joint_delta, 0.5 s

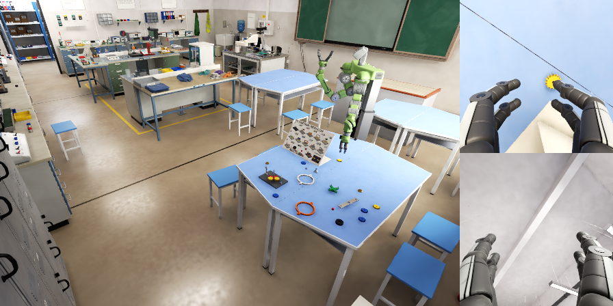R joints 5 -33 83 95 -4 46 -9, 325 -238 764, -8 -8 99, -99 -8 -9, 126, tips 18 -74 147, 18 74 147, -18 74 147, -18 -74 147. L joints 64 20 52 29 136 126 -37, 315 676 94, 0 -2 -100, 31 95 -2, 52, tips 18 34 147, 18 -34 147, -18 -34 146, -18 34 146. Torso joints 678. Base. Camera 1268 2661 1233, 2 -86 -51, -100 -3 0

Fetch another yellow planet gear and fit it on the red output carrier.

R502499500501503500499500t500500500i500500500m500500500r500500500 L482699273428587337498499t500499500i500500500m500500500r500500500 B500500500
